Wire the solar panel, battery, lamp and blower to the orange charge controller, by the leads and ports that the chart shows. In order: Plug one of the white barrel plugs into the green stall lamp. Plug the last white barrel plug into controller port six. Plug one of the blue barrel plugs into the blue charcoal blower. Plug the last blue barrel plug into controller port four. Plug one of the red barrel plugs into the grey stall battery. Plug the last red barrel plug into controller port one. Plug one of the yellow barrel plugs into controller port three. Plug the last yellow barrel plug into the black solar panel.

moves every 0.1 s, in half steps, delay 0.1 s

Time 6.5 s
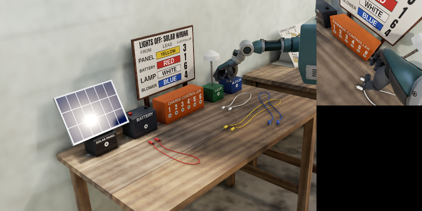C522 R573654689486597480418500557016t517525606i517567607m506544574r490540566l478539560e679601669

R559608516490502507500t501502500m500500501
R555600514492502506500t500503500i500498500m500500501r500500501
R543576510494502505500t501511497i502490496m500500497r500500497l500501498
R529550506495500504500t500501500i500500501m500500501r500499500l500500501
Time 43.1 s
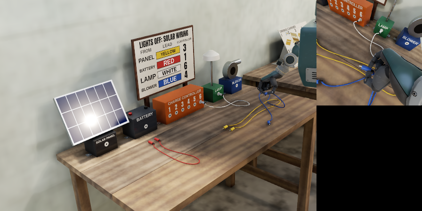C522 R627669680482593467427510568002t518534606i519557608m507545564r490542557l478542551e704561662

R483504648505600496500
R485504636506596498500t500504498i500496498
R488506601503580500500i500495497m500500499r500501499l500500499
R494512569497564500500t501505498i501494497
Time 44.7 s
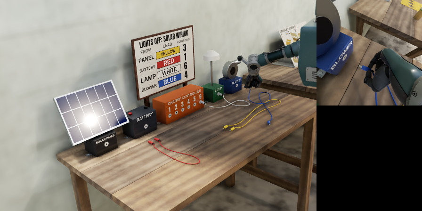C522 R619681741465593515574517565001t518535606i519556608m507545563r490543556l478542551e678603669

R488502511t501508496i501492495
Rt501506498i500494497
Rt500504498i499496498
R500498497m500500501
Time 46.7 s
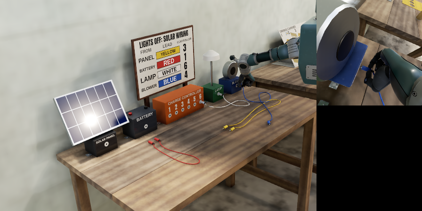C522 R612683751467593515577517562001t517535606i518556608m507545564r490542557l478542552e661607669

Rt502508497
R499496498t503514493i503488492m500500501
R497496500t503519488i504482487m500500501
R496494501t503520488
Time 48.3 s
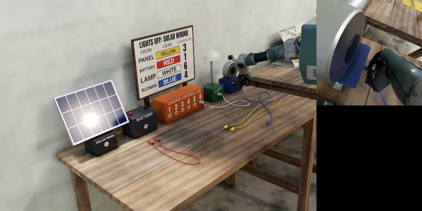C522 R610683753467593515577517561000t514536605i519556609m507545563r490543556l478542551e656608669

R504498495
R504498492
R504496492
hold
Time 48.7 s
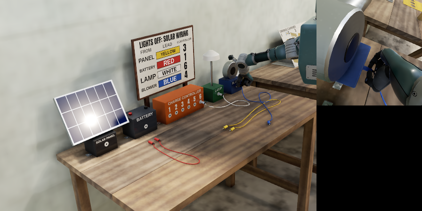C522 R610683753467593516577517562000t516536606i519556609m507545563r490543556l478542551e659607669

Rt503515491i503484489m500500499r500500499l500500499
Rt502511494i502488492m500501499r500501498
hold
Rt501509495i501490494r500500499
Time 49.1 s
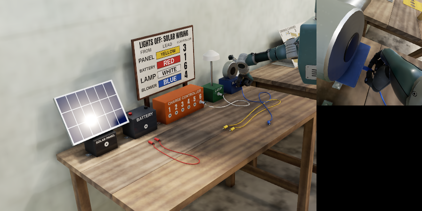C522 R610683753467593515577517562000t516536606i519556609m507545562r490543556l478542551e659607669

Rt500503499i499496498m500499500r500499501
Rt499500500i499500500
Rt500499500i500501500r500500501
R504498495t500498500i500502500
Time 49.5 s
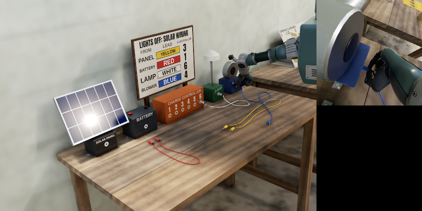C522 R610682753467593515577517562001t516535606i519557609m507545562r490543556l478542550e660607669

Rt500497501i500503500
Rt500494500i500508499m500500502r500499501l500500501
Rt500492500i499508499m500499506r500498504l501498505
Rt501495499m500498507r500499503l501499504
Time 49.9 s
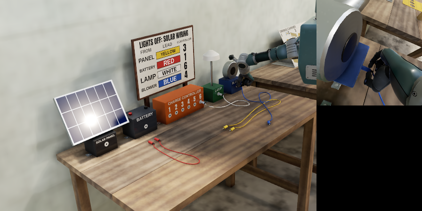C522 R611682752467593515577517562007t516531607i519561609m507545562r490543556l478542550e660607669

Rt501499500m500498508r500498507l501498506
Rm499500506r500499505
Rm499501505r500500504l500500503
R501496494r500500502l500500502
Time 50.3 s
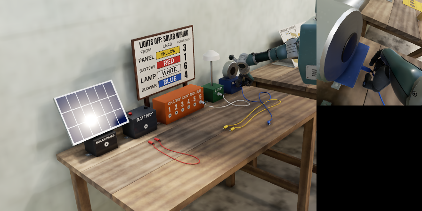C522 R610682752467593515577517562013t517527607i518566608m507542571r490540563l478539557e660607669

R504494492r500500502
R506488491
R512478486l501500501
R516468478r500500501
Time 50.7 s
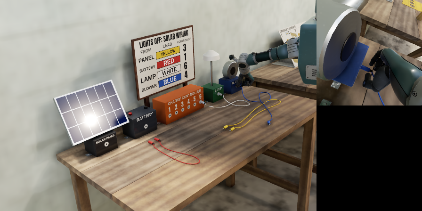C522 R611682752467593515577517562013t517527607i518567608m506544574r490540565l478539559e662607669

R520460463502490499500
R521458444502478499500
R518464424502462499500
R513476408503448498500
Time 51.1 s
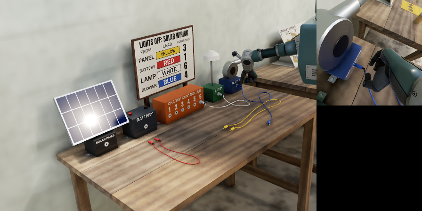C522 R614674745466593514572516567013t517528607i518567608m506544574r490540566l479539559e674602670

R510484397503438498500
R508488394503434498500
R507490392503434498500
R506494391504434499500
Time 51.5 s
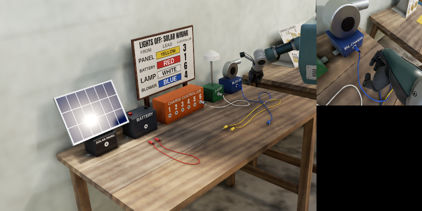C522 R617670725465594503541513590013t517528607i518567608m506544574r490540566l479539559e693590668

R507496392504434499500
R507498392503432500500
R507504392503432500500
R505508394504434502500
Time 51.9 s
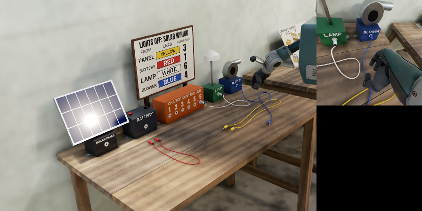C522 R618670703467594490496509599013t517528607i518567608m506544574r490540566l479539559e702577665

R505512394504434502500
R506514395504434502500
R506518395502434503500
R505520394504434505500
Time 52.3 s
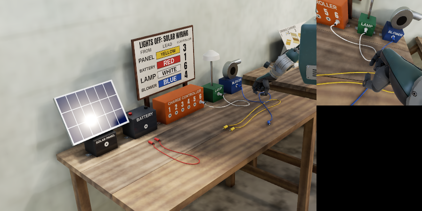C522 R619672681474594479451506587013t517528607i518567608m506544574r490540566l479539559e705570663

R504524392504434505500
R505526394502436503500
R503526398501438504500
R503524408501442504500
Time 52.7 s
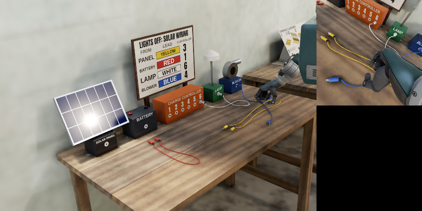C522 R621677659484594471417502555013t517528607i518567608m506544574r490540566l479539559e705571663

R502520429500456503500
R500512453500472503500
R498504477500486500500
hold
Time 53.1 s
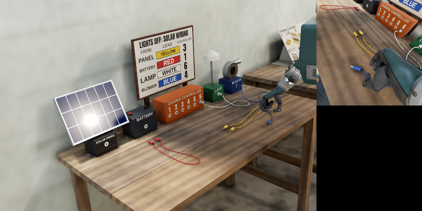C522 R622681644491594467403499526013t517528607i518567608m506544574r490540566l479539559e704576664

R496500498
hold
hold
hold
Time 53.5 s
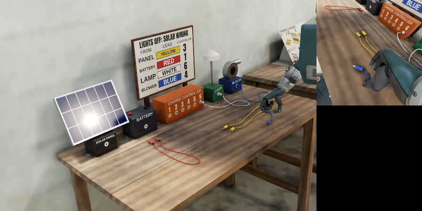C522 R622682643491594467403499524013t517528607i518567608m506544574r490540566l479539559e704576664

R494506492500500500500
R489516486
R482528479500496500500
R478534474
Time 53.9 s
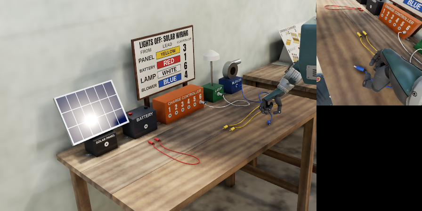C522 R621683642491594467403499524013t517528607i518567608m506544574r490540566l479539559e703579664

R480534480500496500500
R490532487
R495524494
R499518496
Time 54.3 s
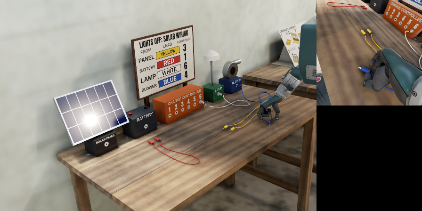C522 R618690638492594467402499521013t517528607i518567608m506544574r490540566l479539559e700587664

R499510498
R499506498
hold
hold
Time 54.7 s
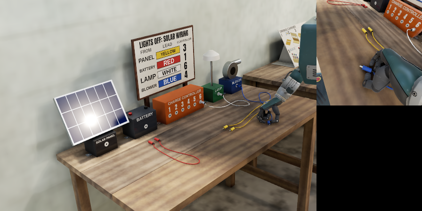C522 R618693638492594467402499521013t518528606i518567608m506544574r490540566l479539559e700589664

hold
R499502498t500505501i500495500
hold
Ri500495500
Ri501495500
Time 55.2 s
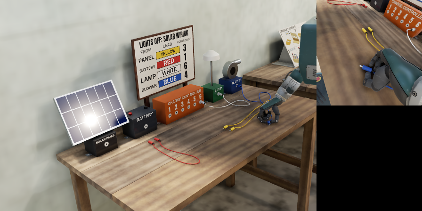C522 R618693638492594467402499521007t518531606i518563608m506543574r490540566l479539559e700589664

Ri501495500
Rt499501500i500495500
Rt499503500i500495500
R497500500i500494500
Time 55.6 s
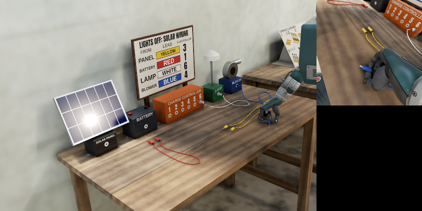C522 R618693638492594467402499521004t518532606i518558608m506543574r490540566l479539559e700589664

R499496498t500500499i501498499
R502492499t500503498i501496497m500500498r500500498l500500499
R500482497t501507496i502494495m500500497r500500497l500500497
R497472500t500504498i500497497
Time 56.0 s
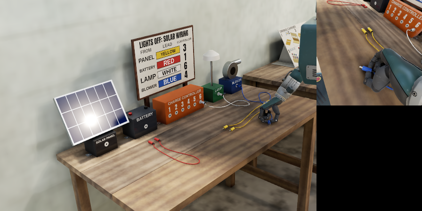C522 R618692638492594467402499521002t518533606i519556608m506544573r490540565l479539559e700588664

R490462503499506498500i500496498m500500497r500500497
R480456507499516498500t500503499m500500497r500500497l501501498
R463454510499530498500m500500497l501501498
R452460516499542496500m500500497r500500497l500501498
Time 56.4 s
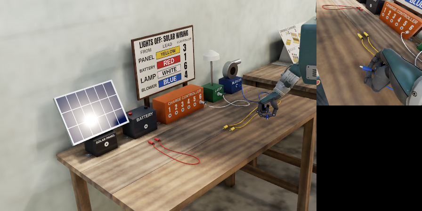C522 R615684639490594467404500529001t518534606i518557608m506544569r490540562l479540556e700584665

R438462521499550496500m500500497l500500498
R432466523498554497500m500500497r500501497l500500498
R432468523498554497500t501504498i501494497m500500497l500501498
R432472523498556497500t501505498m500501498r500501498l500501498
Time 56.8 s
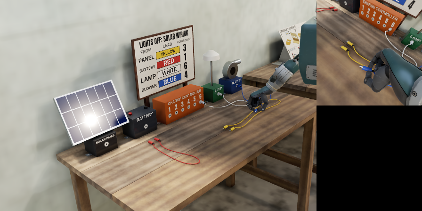C522 R602677644482594470421504561001t518534606i518557608m506544565r490541559l479540553e698587666

R432474523498556497500t501506497i501493496m500501498r500501498
R432480523498556497500t501507497i502492496
R432484523498556497500t501508496r499501499
R432488523498556497500r499501499
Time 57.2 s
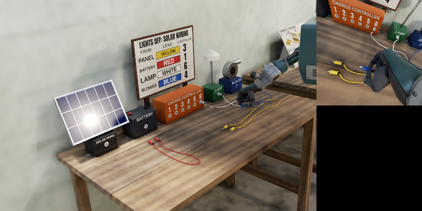C522 R588672650473594477450507587001t518534606i519556608m506545563r490542557l478541552e689598667

R431490522496554498500e416562495
R433496520496554498500r500501499e411558492
R434500522497556500500e406556485
R434506522497556500500
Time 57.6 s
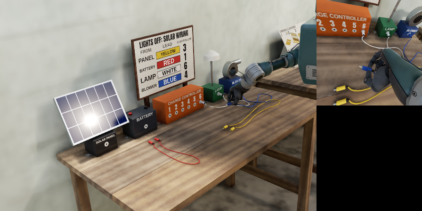C522 R573671655467593486487511599001t518535606i520556608m506545563r490543556l478541551e672612666

R431508522497556500500
R431512522497556500500t501506497i500493496l500500499
R431516522497556500500t501507497i500492496
R431520522496556501500t501508496e399526458
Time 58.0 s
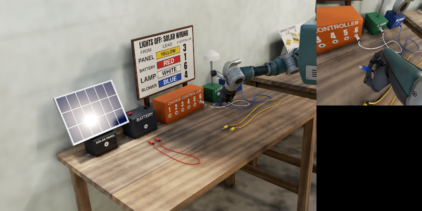C522 R559673661464593497527513595001t518534606i519556608m506545563r490543556l478541551e652623660

R431522522497556502500e398516457
R433524520498554501500e397508452
R434526522498548501500
R438524527500542503500
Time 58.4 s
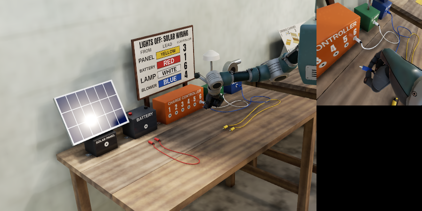C522 R545678666465593509561516577001t518535606i519556608m506545563r490543556l478541550e630627650

R448520531500530503500
R460516533500516503500
R473510528501506502500
R483506518
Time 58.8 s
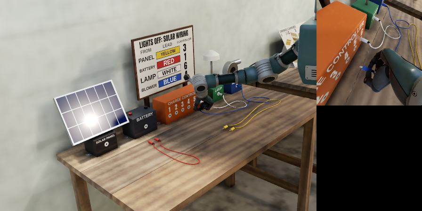C522 R534683673466593514574518564001t518535606i519556608m506545563r490543556l478541550e614624642

R492500509t501506497i501493496
Rt501503499i501496498m500501499
R500498497i501497498m501500500r500500501l500500501
Rm500500501
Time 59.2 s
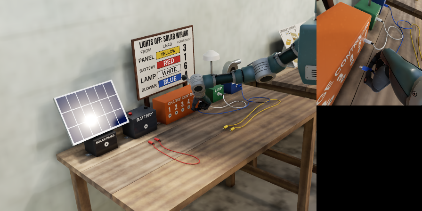C522 R533683675466593515574517564002t518534606i519556608m506545563r490543556l478541550e611623641

Rl501500501
hold
hold
hold
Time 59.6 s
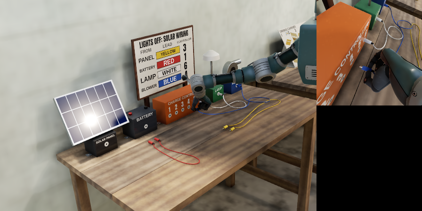C522 R533683675466593515574517564002t518534606i519556608m506545564r490543557l478541552e611623641

R495498504500504500500
R490498510499506498500
R490496513499506498500
R493496510499506498500
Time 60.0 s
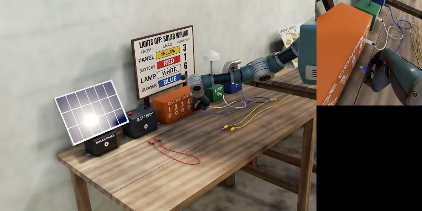C522 R531683677467593515576517562002t518534606i519556608m506545564r490543557l478541552e609622640

R494496509500506500500
R493498508
R490498507
R490498507
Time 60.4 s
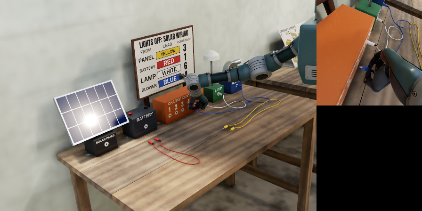C522 R530683679467593516578517560002t518534606i519556608m506545564r490543557l478541552e605619638

R495498506
R496498505
R497496502
Rt501504498i500495498
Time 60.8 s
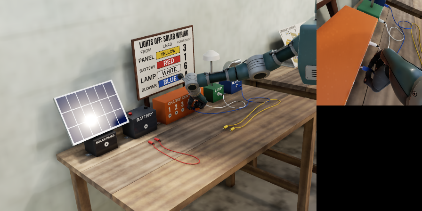C522 R528683681467593516578517560002t518534606i519556608m506545564r490543557l478541552e603617637

Rt501505498
Rt502506497i501494497m500500499
Rt502507497r500500499
Rt502509495i502491495
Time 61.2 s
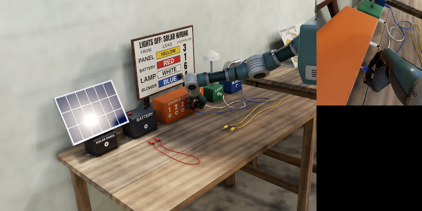C522 R528683681467593516578517560001t518534606i519556608m506545563r490543557l478541552e602617637

Rt502516491i503485490m500500501r499500500
R500498500t503519489i504482488
R498498504t503520488i504481487m501500500
R498498507m500500499r500500499
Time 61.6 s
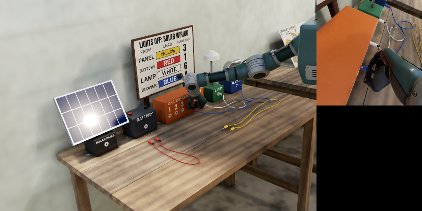C522 R528683681467593516578517560000t518535606i519556608m506545564r489543557l478541552e602617637

R496498508l500500499
R494496509
R493496510
R491496512
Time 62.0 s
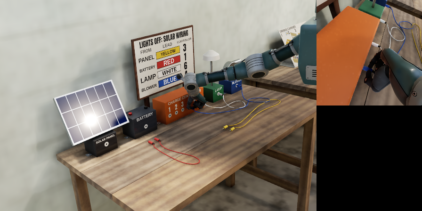C522 R527683682467593516578517560000t518535606i518556608m506545563r490543556l478541551e601616636

R493496510
R493496510
hold
Rt504519489
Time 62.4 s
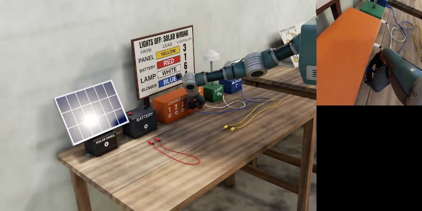C522 R527683682467593516578517560000t516536605i518556608m506545563r490543556l478541551e598614635

hold
hold
R501498502
R506498495
R507498492
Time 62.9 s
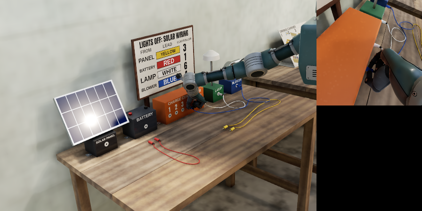C522 R526683683467593516578517560000t516536606i518556609m506545563r490543556l478541551e599614635

R507498492
hold
hold
hold
Rt501510495i502490494
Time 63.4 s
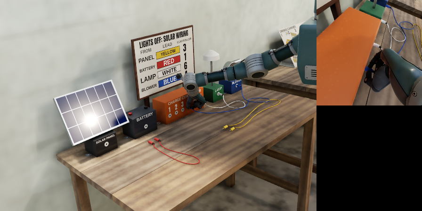C522 R527683682467593516578517560000t517535606i519556608m506545563r490543556l478541551e601616636

R505498494t499500500i500499500
Rt500499500i500501500
R505498494t500498500i500502500
Rt500498500i500502499
Rt500497501i500503500
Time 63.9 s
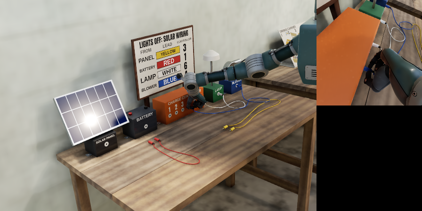C522 R527683682467593516578517560002t517534606i518557609m506545563r490543556l478541551e601616637

Rt500492501i499510499m500499504r500500503l500499503
Rt500494501i499508500m500498507r500499504
Rt500497499i499506499m500499509r500498507l501498506
Rr500499504l501500504
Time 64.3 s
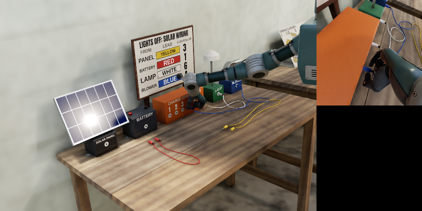C522 R527683682467593516578517560013t517527607i518565608m506543566r490542558l478541553e601616637

Rm500501504r500500504l501500502
Rm500500503r500500502l500500502
R504494495m500500502r500500502
R505492494i500499500r500500502
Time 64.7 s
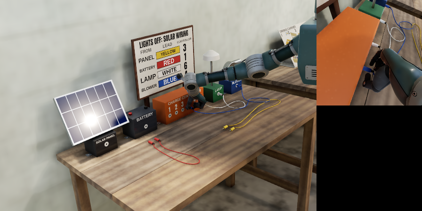C522 R527683682467593516578517560013t517527606i517567608m506543573r490541563l478540557e601616637

R510486490r500500502l501500502
R515474484
R521462474r500499501e529508526
R528452467
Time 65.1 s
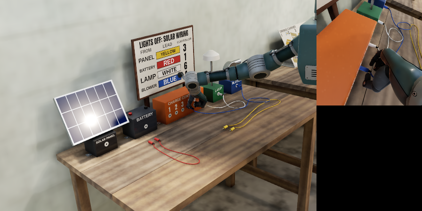C522 R529680680467593516578517560013t517527606i517566608m506543574r490541565l479539559e605618639

R530456463
R526466468
R516482478
R507492490
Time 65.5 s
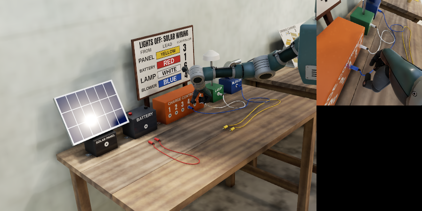C522 R534672674467593516578517560013t517527606i517566608m506543574r490540566l479540559e612621644

hold
hold
hold
B501505500
B504514500
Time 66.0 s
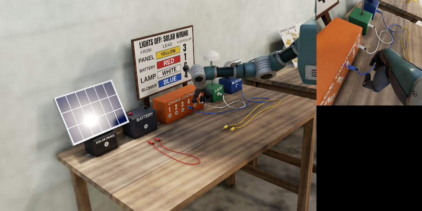C522 R535671673467593516578517560013t517527606i517566608m506543574r490540566l479540559e613621644

B507526500
B510537500
B513546500
B516553500
